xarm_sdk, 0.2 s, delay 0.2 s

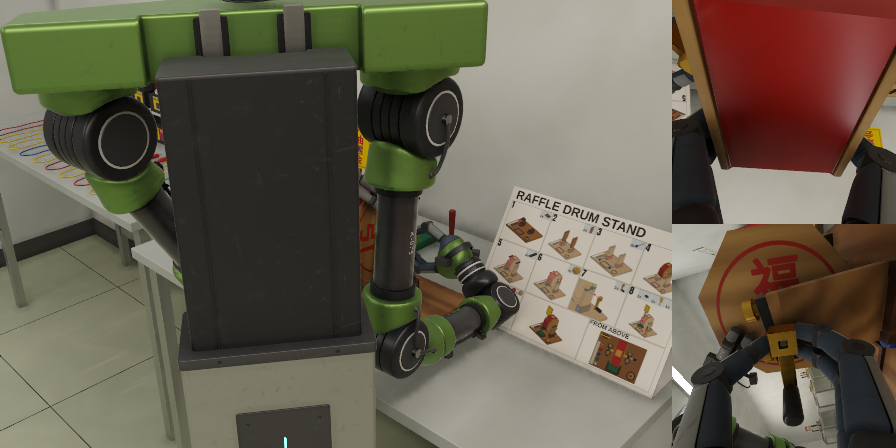R 453 -311 172, 80 60 -5, -14 10 -99, 18, tips 0 -19 144, 12 17 145, -12 17 146. L 543 -228 243, 40 -54 -74, 81 59 0, 79, tips 0 48 145, 12 -47 147, -12 -47 146. Base. Camera -967 10 905, 90 -10 -43, -13 -99 -3
right.set_servo_cartesian([452.7, -310.7, 171.9, -92.8, 9.4, -53.4])
right.set_gripper_position(124)
right.move_thumb(0.0, -18.7, 144.5)
right.move_index(11.5, 16.5, 145.3)
right.move_middle(-11.5, 17.1, 145.8)
left.set_servo_cartesian([543.3, -228.2, 243.4, -180.0, 42.1, 126.2])
left.set_gripper_position(530)
left.move_thumb(0.0, 48.4, 144.6)
left.move_index(11.5, -47.5, 146.6)
left.move_middle(-11.5, -47.3, 146.3)
base.move(0.0, 0.0, 0.0)

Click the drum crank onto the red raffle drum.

right.set_servo_cartesian([453.0, -310.6, 172.0, -92.3, 9.4, -53.3])
right.set_gripper_position(26)
right.move_thumb(0.0, 19.9, 120.8)
right.move_index(11.5, -19.1, 124.4)
right.move_middle(-11.5, -19.9, 123.9)
left.set_servo_cartesian([543.8, -228.1, 243.4, -180.0, 42.0, 126.0])
left.set_gripper_position(431)
left.move_thumb(0.0, -3.3, 128.0)
left.move_index(11.5, -4.6, 136.7)
left.move_middle(-11.5, -4.4, 136.5)
base.move(0.1, 0.0, 0.0)
